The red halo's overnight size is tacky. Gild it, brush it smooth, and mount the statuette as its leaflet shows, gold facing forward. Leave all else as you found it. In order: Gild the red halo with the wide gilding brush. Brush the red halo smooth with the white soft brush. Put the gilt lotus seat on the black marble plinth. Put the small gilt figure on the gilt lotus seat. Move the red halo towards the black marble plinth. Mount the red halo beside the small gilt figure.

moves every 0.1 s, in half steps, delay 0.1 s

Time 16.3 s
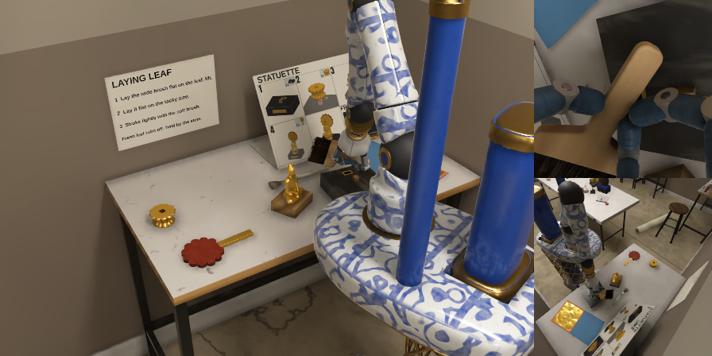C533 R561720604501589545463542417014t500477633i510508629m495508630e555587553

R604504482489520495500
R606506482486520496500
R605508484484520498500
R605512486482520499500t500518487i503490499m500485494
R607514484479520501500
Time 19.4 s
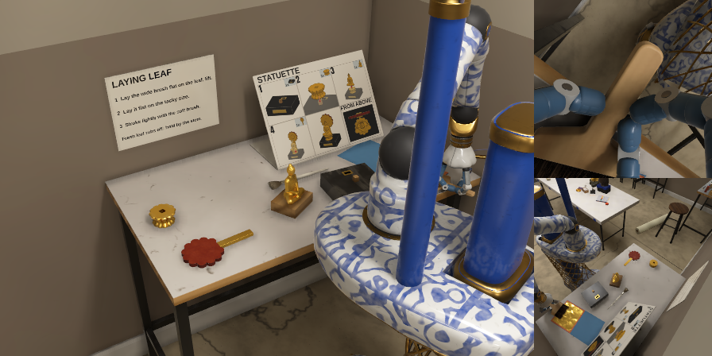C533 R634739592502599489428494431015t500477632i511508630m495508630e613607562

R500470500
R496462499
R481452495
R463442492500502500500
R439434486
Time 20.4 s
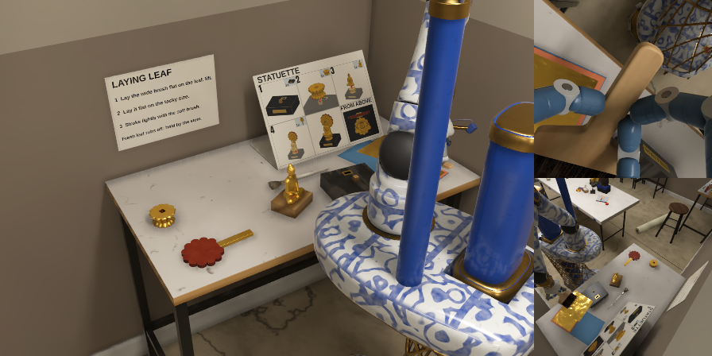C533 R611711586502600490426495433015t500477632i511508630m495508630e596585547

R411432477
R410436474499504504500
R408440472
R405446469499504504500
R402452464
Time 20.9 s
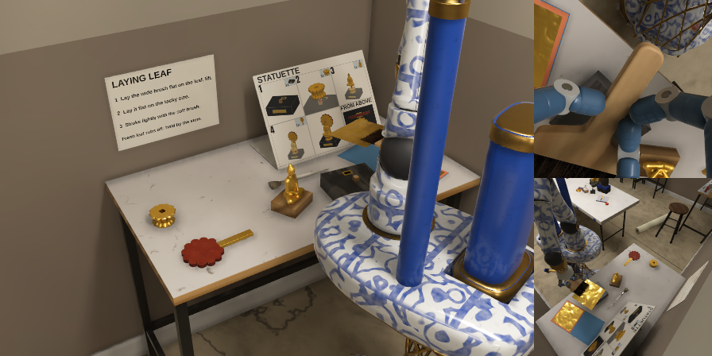C533 R587694579501600491424495435015t500477632i511508630m495508630e581574530

R401458460501504502500
R399466457
R400472454499504504500
R399478451499504504500
R398484449
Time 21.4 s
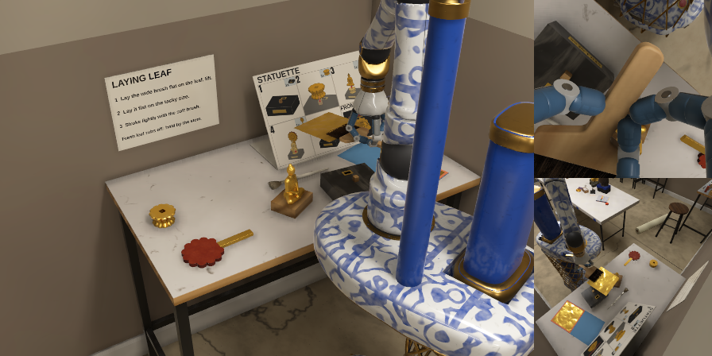C533 R561684568500600492422495438015t500477632i511508630m495508630e570570512

R399492445499502504500
R399498443499504504500
R401504443
R404510442499504504500
R405516438501504504500
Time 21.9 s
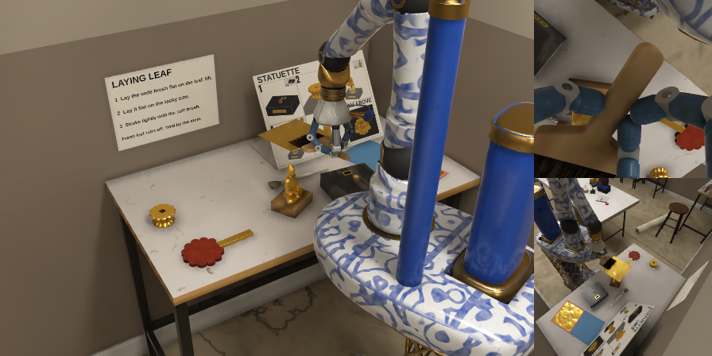C533 R535684553499600493420495440015t500477632i511508630m495508630e567570502

R407522437
R407530435499502504500
R411536436499504504500
R416544435
R419550431501504504500
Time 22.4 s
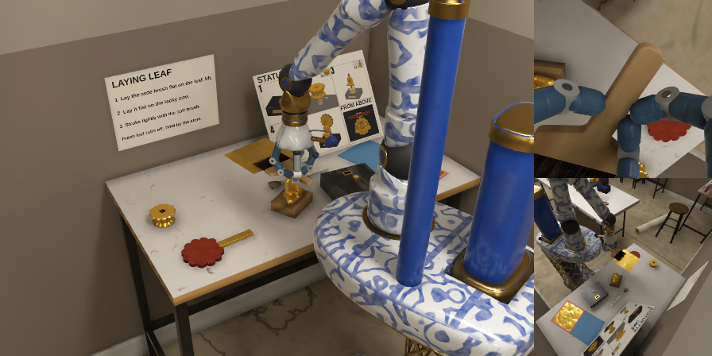C533 R512691537499600495419496442015t500477632i511508630m495508630e564571510

R423556432
R427562429498504506500
R433568431
R435570432499504504500
R437574432501504502500
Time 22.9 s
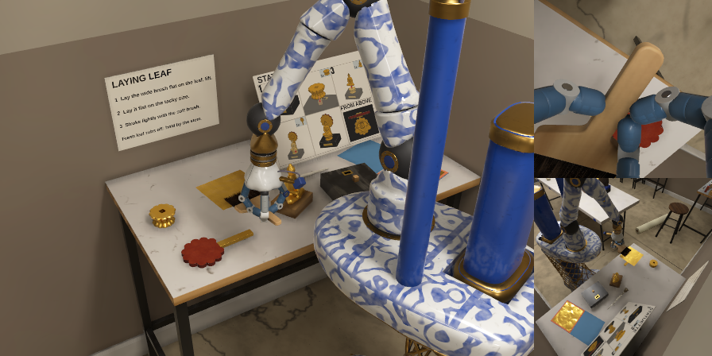C533 R494707519497600495417495444015t500477632i511508630m495508631e546578529

R439574433
R441572433501502502500
R442570435501504504500
R449562443
R458550454501502502500
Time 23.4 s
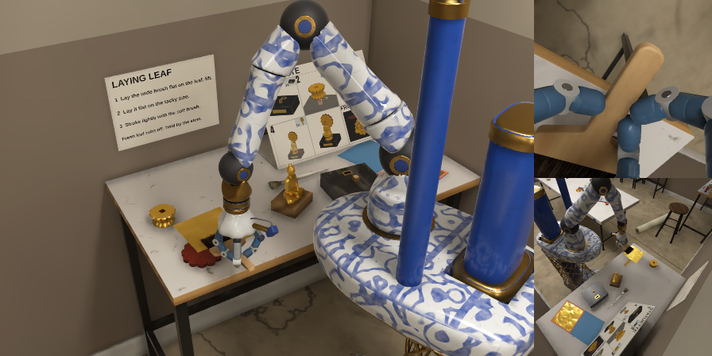C533 R478726502496600496416494447015t500477632i511508630m495508631e519591523

R476530473
hold
hold
hold
R500510500499500502500
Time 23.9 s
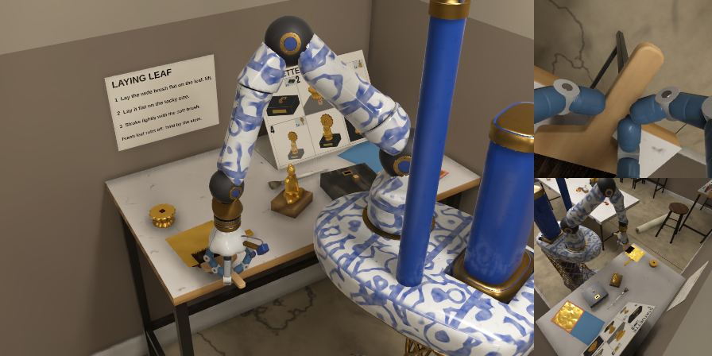C533 R474731497495600497415494447015t500477632i511508630m495508631e511597517

R502520501
R502524501499500502500
R500520500
R500518500
R500514500
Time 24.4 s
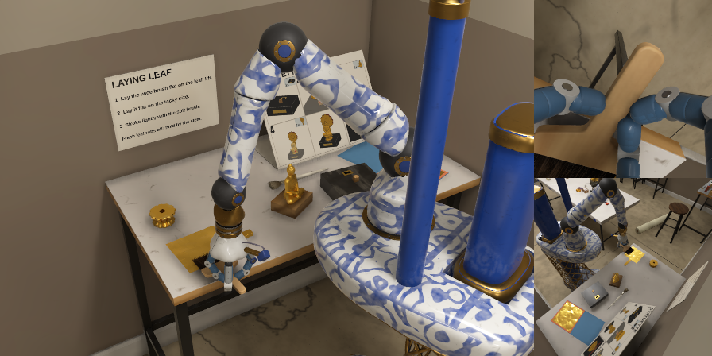C533 R474736498494600496415493447015t500477632i511508630m495508631e509599516

R500512500
R502510501
R500508500
R500506500
R500506500
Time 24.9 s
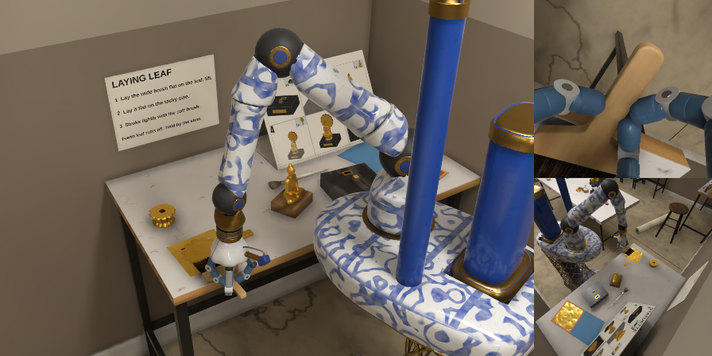C533 R474739497494600496415493447015t500477632i511508630m495508631e507602514

R500506500
R500504500
Ri501489496
R500496500
R500488500
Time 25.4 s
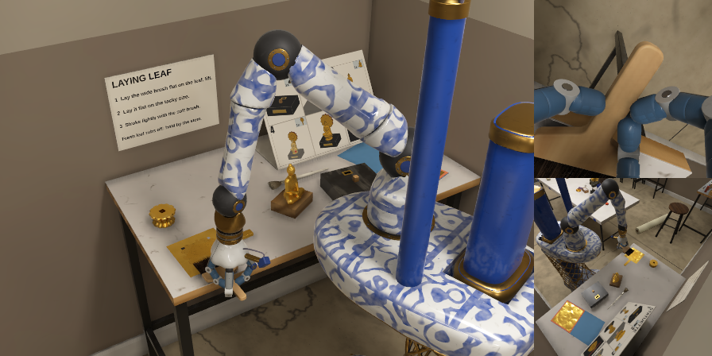C533 R474740497494600496415493447015t500477632i511508630m495508630e506602513

R500482500
R500476500
R500472500
R502470501
R500480500
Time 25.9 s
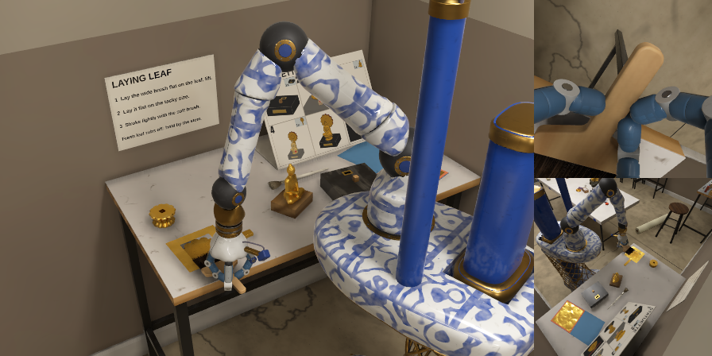C533 R474734497494600496415493447015t500477632i511508630m495508630e509599515

hold
hold
hold
R497490528500492500500
R493482560502482501500
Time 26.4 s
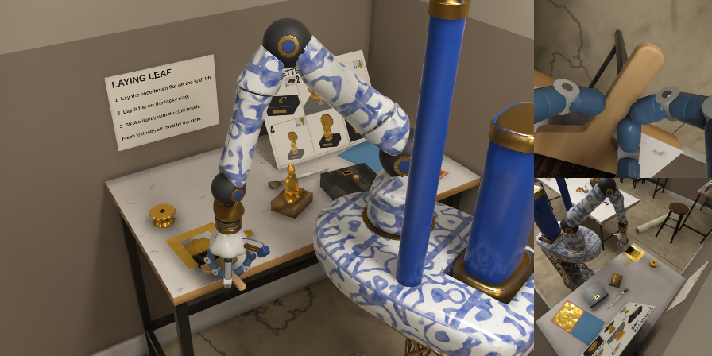C533 R474733498494600496416493447015t500477632i511508630m495508630e510598516

R491474589502474499500
R488470600502470499500
R486470610502468499500e542506600
R487474612502468499500e544512594
R487480614502468499500e541516581
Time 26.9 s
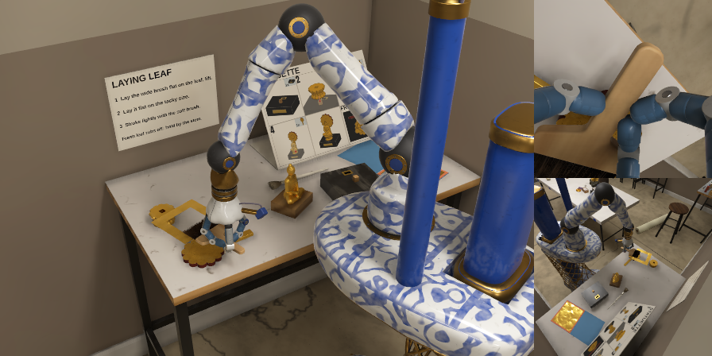C533 R471726523496600497432495427015t500477632i511508630m495508630e518597536

R487484614502468499500e535520571
R485488614502468501500e532524566
R487492612502466501500e528530561
R487496614502466499500
R487498612502468499500
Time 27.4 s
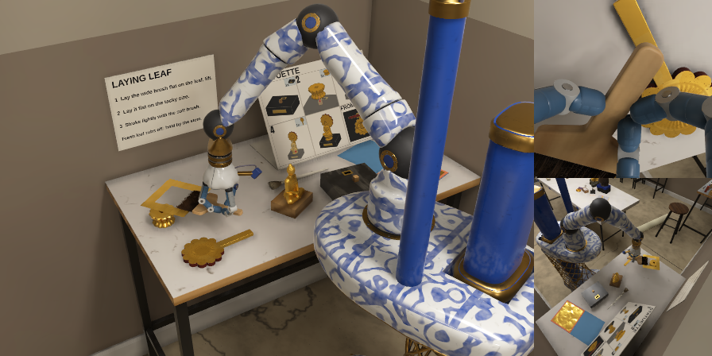C533 R468722553498600497457496410015t500477632i511508630m495508631e528603556

R487502614504468499500
R487504612504468501500
R487510612504468501500
R487514614504466499500
R485516612504466499500
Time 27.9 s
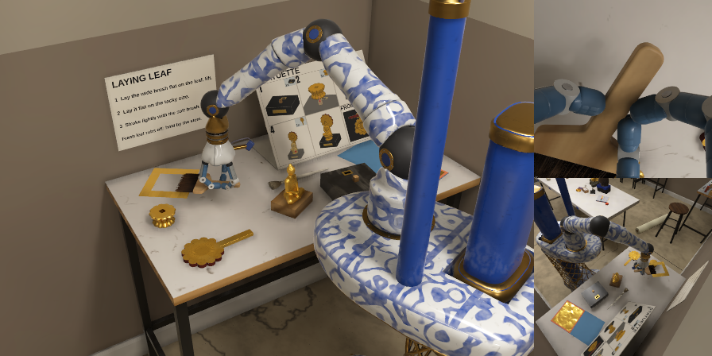C533 R465723583499600498485498401015t500477632i511508630m495508631e532615569

R483520611504468499500
R486526610504468501500
R486530608504468501500
R486536600504470499500
R486540585504474499500
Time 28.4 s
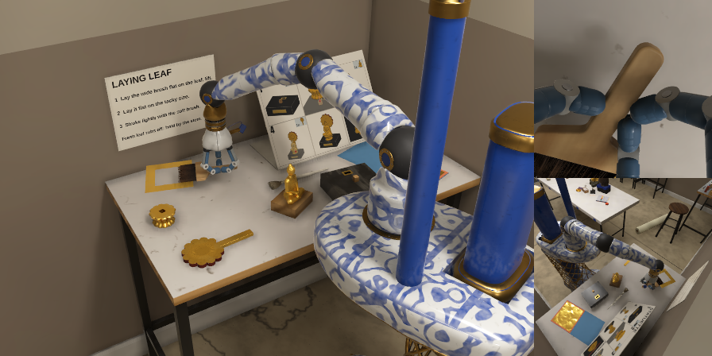C533 R462730612501600499514499401015t500477632i511508630m495508631e529636576

R491546551504484501500
R495548519
R497536503
R496520499
hold
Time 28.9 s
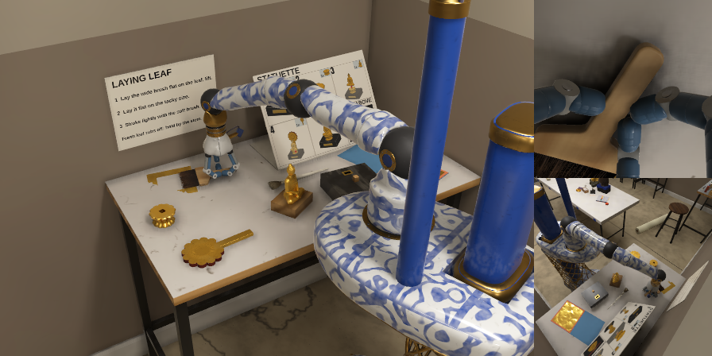C533 R460740621501600500524500403015t500477632i511508630m495508630e522654574

R498502499
R500500500502500501500
hold
hold
Rt500514490i498495497m501491496
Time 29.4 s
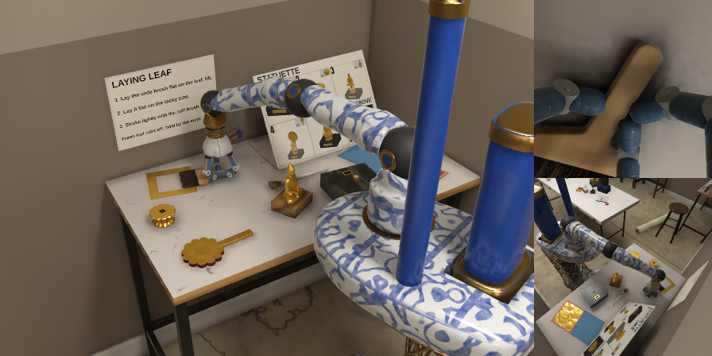C533 R460741621500600501524501403015t500477632i512508630m495508630e522654574

Rt500505497i500497499m500497499
Rt500499500i501500500m499500500
Rt500498500i501500500m499500500
Rt500498500i502501500m498501500
Rt500498499i503501500m497501500
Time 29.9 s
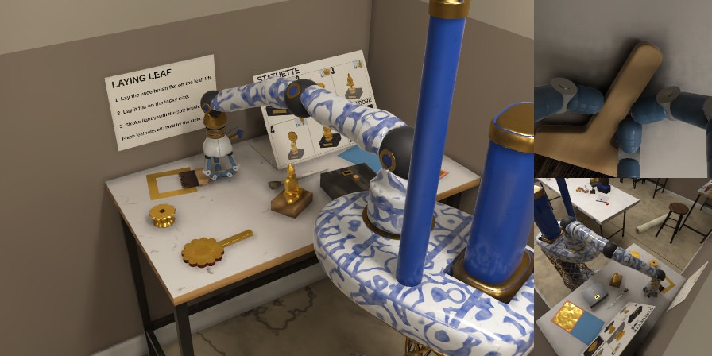C533 R460741621500600501524501403018t500475633i512509630m495509630e522654574

Rt500495500i506503501m492503501
Rt500494500i509504502m484506502
Rt500498500i508504502m485504502
Rt500501500i506502501
Rt500501500i505502501m494501501
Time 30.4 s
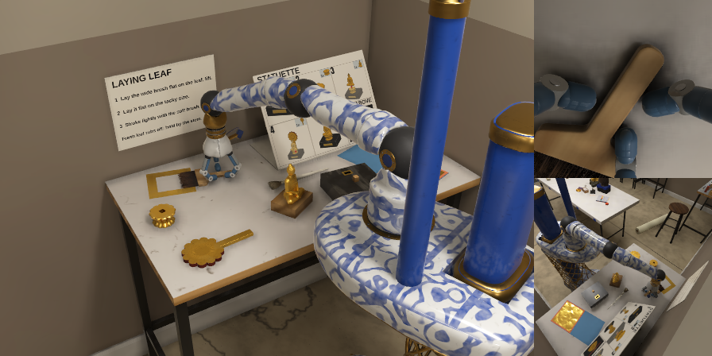C533 R460741621500600501524501403037t500470632i521513632m480514632e522654574

R500498500m496501501
R500496500
R500496500
hold
hold
R500488500
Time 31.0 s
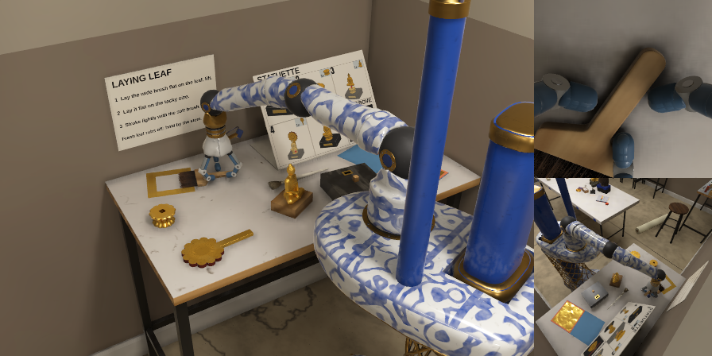C533 R460740621500600501524501403042t500471632i525515632m475515633e522654574

R500474500t500504500i498498500m503498499
R506460500500498500500t500503500i498499500
R519450499t500507498i492495496m508495496
R546442499500494500500t500500501i499500500m500499500
R573440496498490499500t500504498i494496497m506496497e583414530
